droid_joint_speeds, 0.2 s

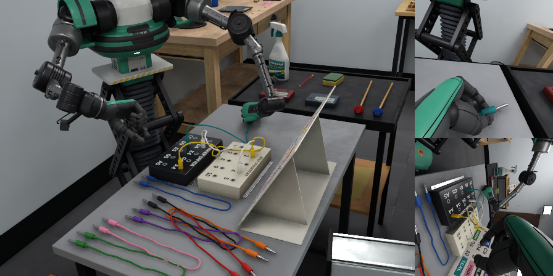R joints 58 36 -25 55 98 -95 -137, 601 -260 1016, 56 43 -71, -61 79 0, 8, tips 15 30 124, 16 63 125, 6 44 74, -10 40 66, -21 39 60. L joints 78 26 -128 49 122 -104 -110, 356 331 813, -44 59 -68, 80 60 0, 1, tips 17 -36 124, 16 -59 125, 7 -45 63, -10 -42 56, -22 -42 51. Torso joints 313. Base. Camera 1606 -675 1550, -76 47 -46, 55 83 -7

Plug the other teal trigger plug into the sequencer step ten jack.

[0.01, 0.00, 0.00, -0.02, 0.00, 0.00, -0.01, 0.92, 0.000, 0.000, 0.000, 0.000, 0.000, 0.000, 0.000, 0.000, 0.000, 0.000, 0.000, 0.000, 0.000, 0.000, 0.000, 0.00, -0.01, 0.00, -0.01, 0.00, 0.00, 0.00, 1.00, -0.006, 0.002, 0.000, 0.000, 0.000, 0.000, 0.000, 0.000, 0.000, 0.000, 0.000, 0.000, 0.000, 0.000, 0.000, 0.000, 0.000, 0.000, 0.00]
